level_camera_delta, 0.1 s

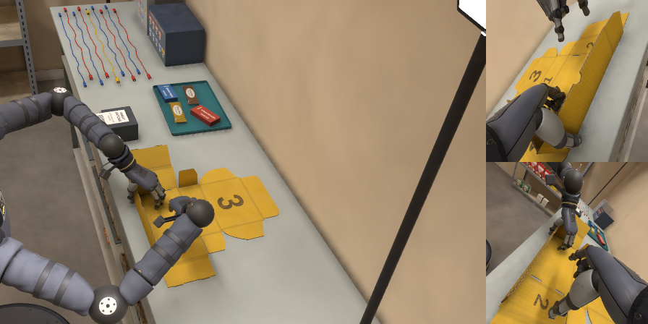R -72 1164 1097, -6 98 16, -38 -17 91, 70, tips 15 -11 123, 15 104 124, 6 43 74, -10 40 66, -21 39 60. L -189 1245 1257, 1 100 0, -98 2 21, 67, tips 15 -6 125, 20 -88 125, 4 -87 124, -12 -82 122, -27 -83 110. Base. Camera 1260, 7 64 77, 99 -10 0

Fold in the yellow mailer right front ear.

R496501485507500503480t500513500i500484498m500500500r500500499l500500500 L497520501501500508497t500500500i500502501m500500501r500500500l499498499 B500500500
